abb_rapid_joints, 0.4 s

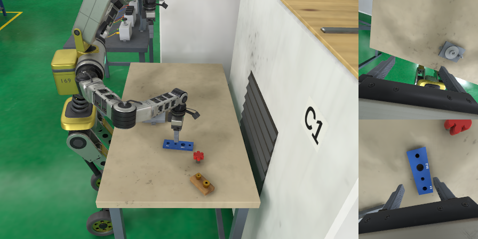R joints 96 64 -105 105 -90 81 -123, 425 -309 915, -1 0 -100, -28 -96 0, 73. L joints 141 51 -105 103 -53 107 -126, 354 231 1206, 0 0 -100, 0 -100 0, 110. Torso joints 408. Base. Camera 244 -1372 1820, 14 78 -60, 99 -16 2
T_ROB_R: MoveAbsJ [95.9,63.7,-104.5,105.0,-89.5,80.6,-122.8], vmax, fine, tool0;
T_ROB_R: g_MoveTo 72.7;
T_ROB_L: MoveAbsJ [141.3,50.7,-105.1,103.0,-52.8,107.3,-126.2], vmax, fine, tool0;
T_ROB_L: g_MoveTo 110.0;
Set_torso [408.0];
Set_base [0.0,0.0,0.0];

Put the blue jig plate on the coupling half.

T_ROB_R: MoveAbsJ [94.9,64.2,-106.9,102.9,-90.5,77.3,-125.6], vmax, fine, tool0;
T_ROB_L: MoveAbsJ [141.2,50.9,-105.2,103.4,-53.0,107.1,-126.1], vmax, fine, tool0;
Set_torso [410.1];
